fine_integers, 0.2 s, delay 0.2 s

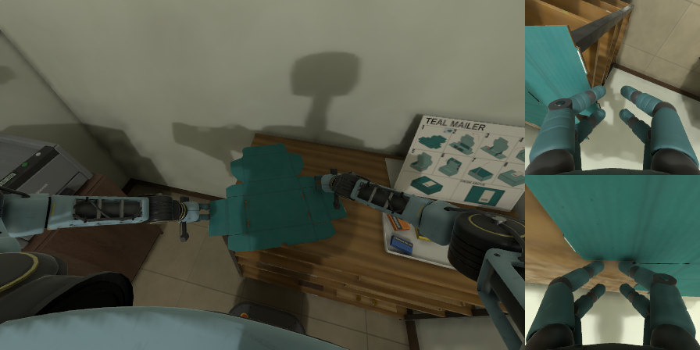R 646 -121 886, 63 15 -76, -30 95 -6, 17, tips 19 -18 131, 19 15 130, -19 18 131, -19 -18 131. L 400 317 866, 43 -14 -89, -24 93 -26, 18, tips 19 18 131, 19 -16 130, -19 -18 131, -19 18 131. Base. Camera 125 20 1545, 59 14 -79, 23 -97 0
64557,-12076,88644,-4039,24079,613,1745,1858,-1826,13090,1857,1540,12998,-1857,1803,13139,-1857,-1806,13139,40038,31722,86598,-4170,26743,-2923,1817,1857,1806,13082,1857,-1631,13049,-1857,-1755,13062,-1857,1766,13059,0,0,0

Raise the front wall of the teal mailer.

58499,-16021,88026,-2657,25472,-222,2493,1858,-1809,13016,1857,2344,13255,-1857,1809,13143,-1857,-1809,13143,40267,30750,86643,-2374,27027,-3337,2137,1857,1819,13087,1857,-1965,13157,-1857,-1773,13068,-1857,1778,13065,-7,-3,-1
